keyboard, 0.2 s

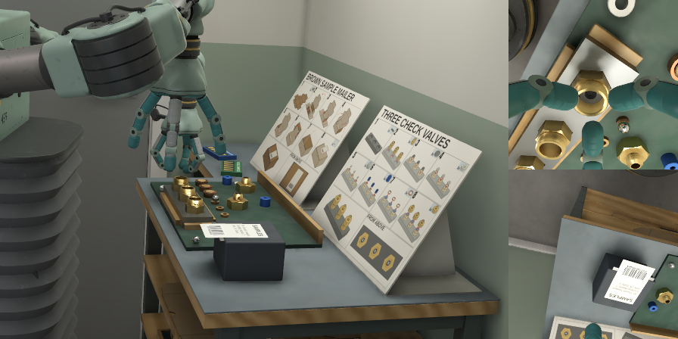R -103 316 1316, 0 100 0, 0 0 100, 142, tips 0 -82 147, 71 41 147, -71 41 147. L -133 498 1866, 0 100 0, 18 0 98, 27, tips 0 22 132, 19 -10 132, -18 -11 132. Base. Camera 572, 2 25 97, 100 -7 0

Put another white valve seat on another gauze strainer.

L> a15 f2 w28 q17
